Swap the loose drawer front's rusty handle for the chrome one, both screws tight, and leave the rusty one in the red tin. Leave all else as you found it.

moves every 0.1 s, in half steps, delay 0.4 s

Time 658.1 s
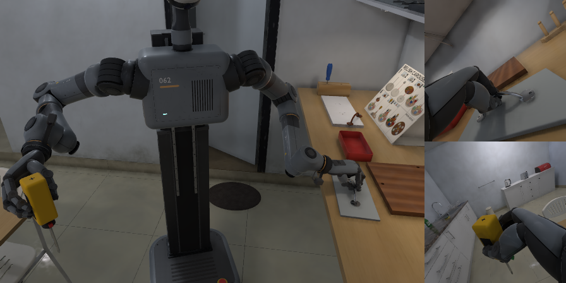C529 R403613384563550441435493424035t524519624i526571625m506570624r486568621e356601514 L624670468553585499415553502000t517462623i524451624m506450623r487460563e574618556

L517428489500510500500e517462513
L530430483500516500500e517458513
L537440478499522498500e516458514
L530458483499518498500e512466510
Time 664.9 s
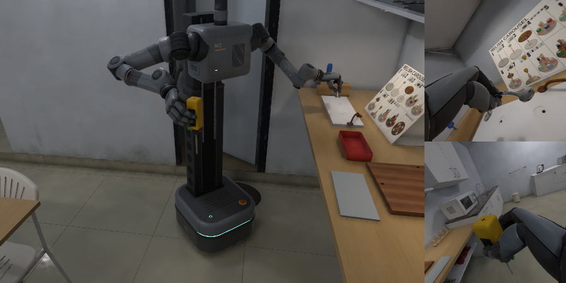C529 R486612496580550468467493406035t523519624i526571625m506570624r486568621e393600607 L671646654552585510417553485000t517462624i524451624m506450624r487459560e582603726

R499502503 L502504499 B500503511
L501504497
R498500501
hold
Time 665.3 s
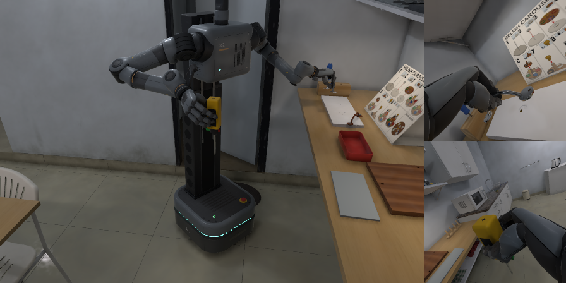C529 R501612495583550476477493403035t523519624i526571625m506570624r486568621e398600595 L668646671551585515419553477000t517461624i524450625m506450624r487459560e573603735

hold
hold
hold
hold
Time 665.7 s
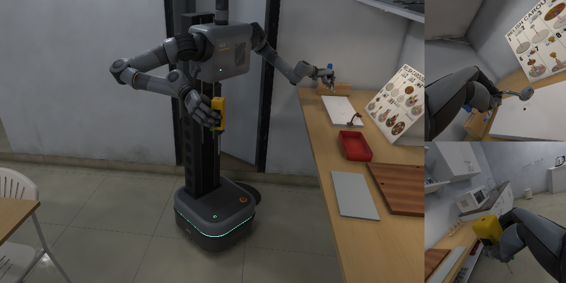C529 R503613495584550478478493403035t523519624i526571625m506570624r486568621e400600591 L669646673551585516419553476000t517461624i524450625m506450624r487459560e572604736

hold
R497498503 L504502494500504500500 B500500500
L512506481497508499500
L526512461495514498500
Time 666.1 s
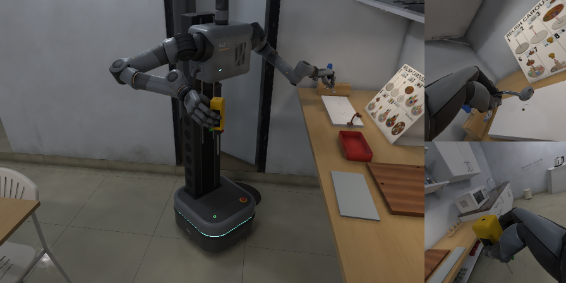C529 R502612495584550477478493403035t523519624i526571625m506570624r486568621e399600592 L669646672551585516419553476000t517461624i524450625m506450624r487459560e572604735

L537516442493522498500e557516471
L541524436493526498500e562514467
L538532440493524498500e557522463
L526546459495516498500e542528464
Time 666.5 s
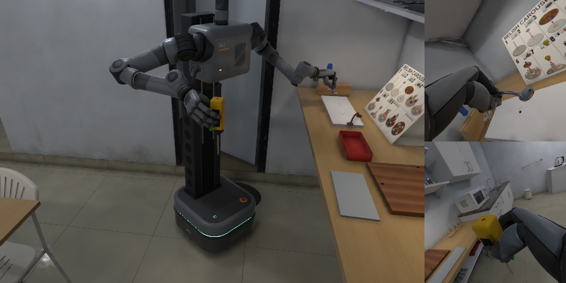C529 R502612494584550477478493403035t523519624i526571625m506570624r486568621e400600592 L671647668552585513418553479000t517461624i524450625m506450624r487459560e574604734

L512554481497508497500e527530469
L502548495497504499500
L498534501
L497518503
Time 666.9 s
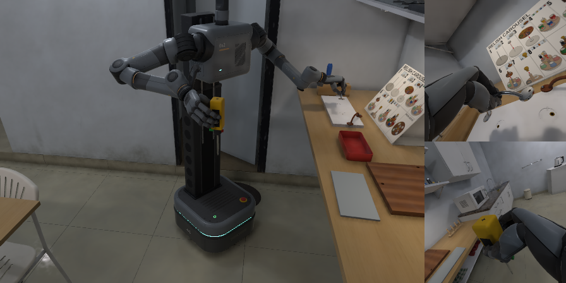C529 R502612494584550477478493403035t523519624i526571625m506570624r486568621e399600592 L680652654554584500416554490000t517461624i524450625m506450624r487459560e582607730

L498508505
L499502504
hold
hold
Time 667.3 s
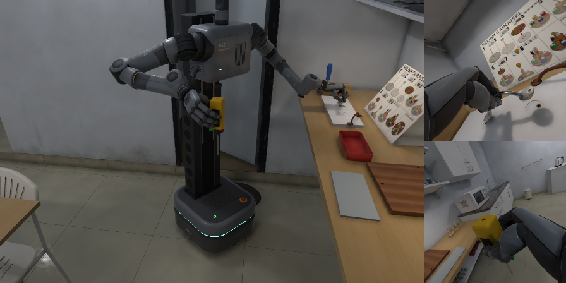C529 R502612495584550477478493403035t523519624i526571625m506570624r486568621e399600592 L680661652555584498417555492000t517461624i524450625m506450624r487459560e584612726

hold
L498502505
L498502507
hold
